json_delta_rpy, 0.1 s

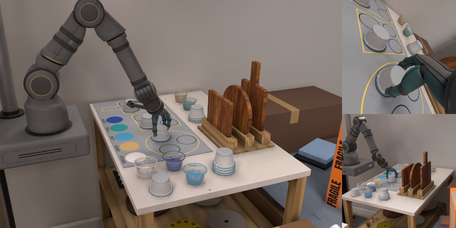R 460 20 34, 1 -1 -100, 81 59 0, 54, tips 13 5 105, 20 72 106, 5 72 105. Base. Camera 53 -1148 616, 33 86 -38, 93 -36 0

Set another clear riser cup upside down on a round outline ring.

{"arm": {"position": {"x": 0.0, "y": 0.2, "z": 0.7}, "grip": 0.72, "thumb": {"thumb_x": 0.1, "thumb_y": -1.1, "thumb_z": 0.0}, "index": {"index_x": 0.0, "index_y": 1.2, "index_z": 0.0}, "middle": {"middle_x": 0.0, "middle_y": 1.2, "middle_z": 0.0}}}
